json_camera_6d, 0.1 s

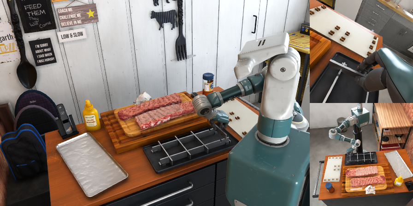R 301 119 1286, 5 75 66, 93 -27 24, 0, tips 15 39 124, 24 53 126, 6 54 126, -10 43 56, -22 42 51. Base. Camera 826, -8 -87 -48
{"arm": {"position": [0.301, 0.119, 1.286], "rotation": [-0.363, -0.597, 0.715, 0.930, -0.274, 0.243], "gripper": 0.000, "thumb": [0.015, 0.039, 0.124], "index": [0.024, 0.053, 0.126], "middle": [0.006, 0.054, 0.126], "ring": [-0.010, 0.043, 0.056], "little": [-0.022, 0.042, 0.051]}, "base": [0.000, 0.000, 0.000]}

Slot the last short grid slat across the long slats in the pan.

{"arm": {"position": [0.298, 0.129, 1.288], "rotation": [-0.364, -0.596, 0.716, 0.930, -0.271, 0.246], "gripper": 0.000, "thumb": [0.017, 0.055, 0.118], "index": [0.022, 0.044, 0.122], "middle": [0.006, 0.045, 0.121], "ring": [-0.010, 0.043, 0.056], "little": [-0.021, 0.042, 0.051]}, "base": [0.000, 0.000, 0.000]}
